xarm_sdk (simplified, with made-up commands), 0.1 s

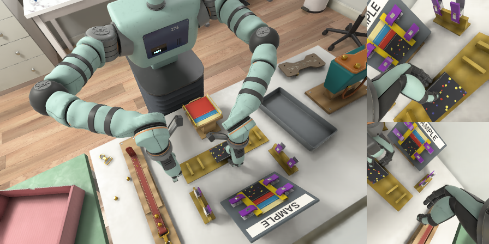R 576 -200 138, -42 0 -91, 91 0 -42, 25, tips 13 20 105, 17 58 105, 3 58 106. L 594 1 31, -50 0 -87, -87 0 50, 25, tips 13 -20 105, 17 -58 106, 3 -58 105. Base. Camera 833 -218 735, -53 17 -83, 44 89 -10
right.set_servo_cartesian([575.7, -199.5, 138.1, -155.3, -0.2, 90.1])
right.set_gripper_position(265)
right.move_thumb(13.1, 20.1, 104.6)
right.move_index(17.4, 57.8, 105.3)
right.move_middle(3.2, 58.0, 105.5)
left.set_servo_cartesian([593.9, 0.6, 31.5, 150.3, -0.1, -89.8])
left.set_gripper_position(266)
left.move_thumb(13.4, -20.2, 104.9)
left.move_index(17.3, -57.9, 105.5)
left.move_middle(3.4, -58.2, 105.0)
base.move(0.0, 0.0, 0.0)

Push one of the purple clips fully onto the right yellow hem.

right.set_servo_cartesian([575.7, -199.6, 138.2, -155.3, -0.2, 90.1])
right.set_gripper_position(266)
right.move_thumb(13.0, 19.7, 104.5)
right.move_index(17.5, 58.4, 105.3)
right.move_middle(3.4, 58.7, 105.5)
left.set_servo_cartesian([588.2, 0.3, 27.1, 150.4, -0.1, -89.8])
left.set_gripper_position(267)
left.move_thumb(13.2, -19.9, 104.5)
left.move_index(17.5, -58.7, 105.3)
left.move_middle(3.5, -57.7, 105.0)
base.move(0.0, -0.2, 0.0)
